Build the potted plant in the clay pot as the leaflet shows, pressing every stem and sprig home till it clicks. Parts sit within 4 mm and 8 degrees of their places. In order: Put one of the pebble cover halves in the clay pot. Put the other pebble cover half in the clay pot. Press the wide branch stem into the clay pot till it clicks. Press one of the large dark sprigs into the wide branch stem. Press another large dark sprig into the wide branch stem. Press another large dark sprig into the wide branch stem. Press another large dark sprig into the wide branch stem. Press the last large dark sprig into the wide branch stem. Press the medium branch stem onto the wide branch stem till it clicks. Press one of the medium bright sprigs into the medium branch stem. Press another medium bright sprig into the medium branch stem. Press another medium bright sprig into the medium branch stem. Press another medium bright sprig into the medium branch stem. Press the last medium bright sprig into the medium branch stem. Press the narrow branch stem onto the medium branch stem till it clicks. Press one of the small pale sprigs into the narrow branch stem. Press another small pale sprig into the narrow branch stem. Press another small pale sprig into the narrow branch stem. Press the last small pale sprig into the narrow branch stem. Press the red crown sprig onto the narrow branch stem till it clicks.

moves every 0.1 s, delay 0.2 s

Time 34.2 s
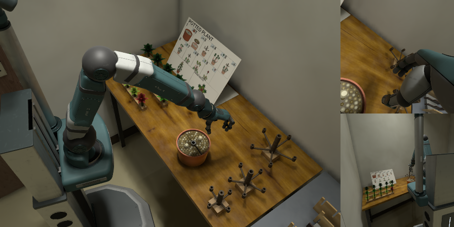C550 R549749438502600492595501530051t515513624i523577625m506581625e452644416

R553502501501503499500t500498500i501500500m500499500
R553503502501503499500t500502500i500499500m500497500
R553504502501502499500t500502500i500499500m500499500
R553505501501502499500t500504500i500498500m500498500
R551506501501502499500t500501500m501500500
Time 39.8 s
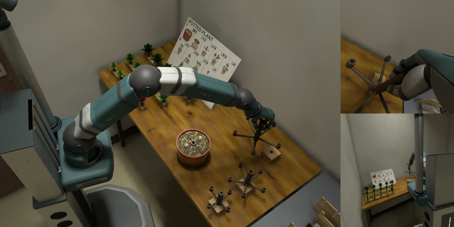C550 R586749441503600496597498523012t515533624i525560625m506561625e478662420

R445488502500498501500
R445489501500498501500
R445492501500498501500
R446494502500498501500
R448497502500497501500
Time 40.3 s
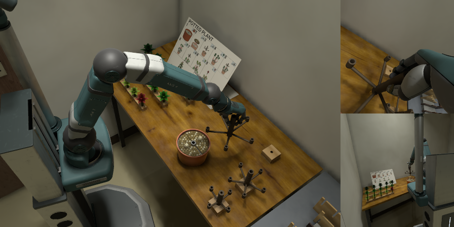C550 R557742442503600496596498526012t515533624i525560625m506561625e454645417

R451500501500497501500
R458503501500498501500
R466507502500498501500
R477512502
R487513501500499501500
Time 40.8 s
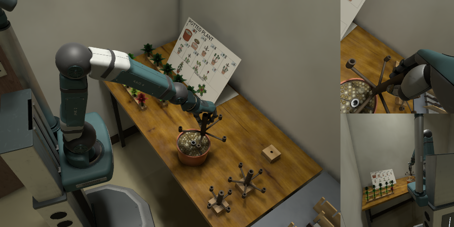C550 R530741442504600496595497531012t515533624i525560625m506561625e432638413

R495508501
R498503501
hold
hold
R501503500
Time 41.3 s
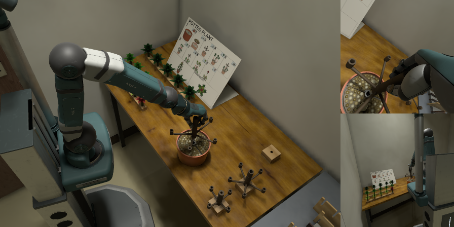C550 R523746442503600496595498532012t515533624i525560625m506561625e430638413

R500507500
R500509500501500499500
R500508500
R500507500
R500507500500500500500
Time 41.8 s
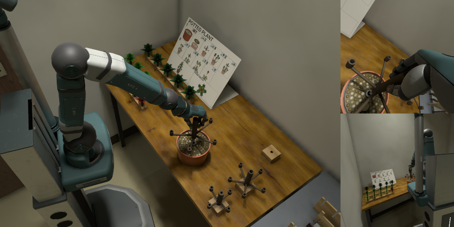C550 R523749442504600497595498532012t515533624i525560625m506561625e431638413

R500508500
R500508500
R500505500
hold
hold
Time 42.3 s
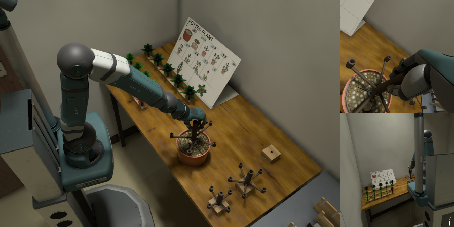C550 R523753442504600497595497532012t515533624i525560625m506561625e435639414

R500504500502503501500
R500507499504506501500
R500506499505507501500
R500503499505507501500
hold
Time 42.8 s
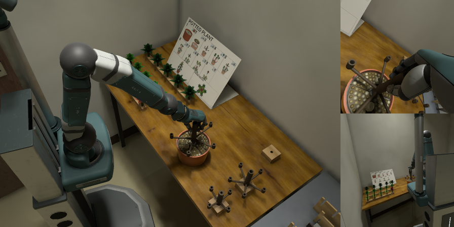C550 R523755442503600500596497528012t515533624i525560625m506561625e436639414

R500501500t504525490i496485494
hold
hold
R500501501499498500500
R500503501498497500500t503527489
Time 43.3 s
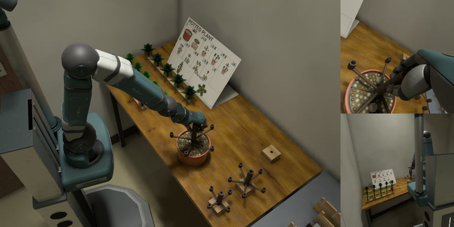C550 R523756442502600504598497522012t516533624i523561625m506560625e437639415

R500506501
R500508501
R500509500500499500500
R499510500
R499514500
